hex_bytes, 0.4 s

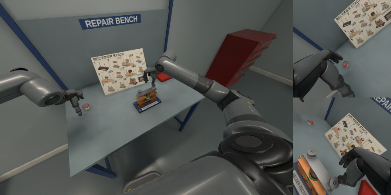R 20 431 556, -1 100 0, -78 -1 62, 31, tips 11 23 123, 26 70 125, 6 71 124, -13 40 66. L -364 418 332, 0 100 1, 42 1 -91, 96, tips 17 13 122, 29 -106 123, 6 -107 125, -18 -107 121. Base. Head -19 47. Camera 594, 0 73 68, 100 0 0

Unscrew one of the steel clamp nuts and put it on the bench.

8A47298018047FA8ACAD58288028068008008008008008008008008008097F57FE80080080000080080080080080080080080080080080080080180080A800800
